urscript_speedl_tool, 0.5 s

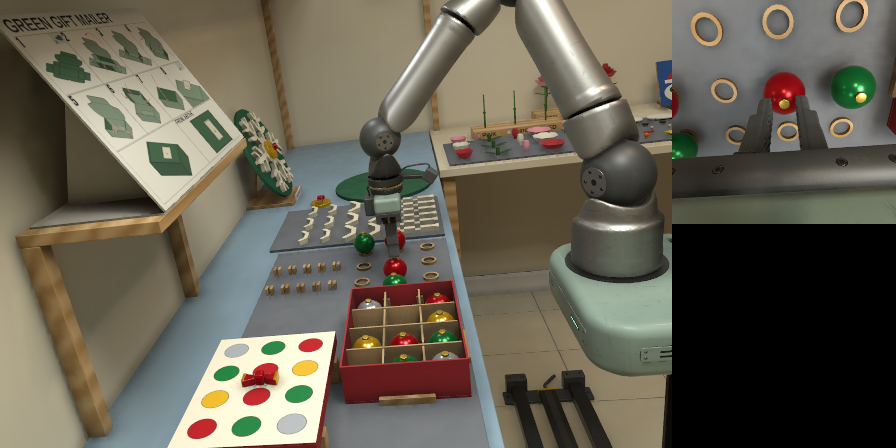R 48 467 1071, 0 100 0, -10 0 -100, 21. Base. Camera 551, -5 35 94, 99 14 0

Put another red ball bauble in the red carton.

speedl(in_tool([-0.001, 0.000, 0.022, 0.00, 0.00, 0.00]), a=5)
rq_move(205)
set_base([0.000, 0.000, 0.000])
